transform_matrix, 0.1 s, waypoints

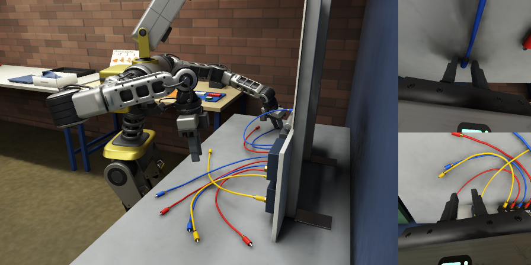R 314 -431 206, 13 1 -99, 0 100 1, 29. L 602 331 15, 35 35 -87, -70 71 0, 28. Base. Camera 446 -1173 569, -15 92 -37, 99 16 -1
right matrix: -0.991 0.001 0.135 0.314 0.002 1.000 0.006 -0.431 -0.135 0.006 -0.991 0.206; gripper: 0.029
left matrix: -0.619 -0.701 0.353 0.602 -0.608 0.713 0.349 0.331 -0.497 0.001 -0.868 0.015; gripper: 0.028
base: 0.000 0.000 0.000

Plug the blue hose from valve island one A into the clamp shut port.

right matrix: -0.991 0.002 0.137 0.314 0.003 1.000 0.006 -0.431 -0.137 0.006 -0.990 0.206
left matrix: -0.616 -0.705 0.352 0.601 -0.608 0.709 0.357 0.331 -0.501 0.006 -0.866 0.015; gripper: 0.000
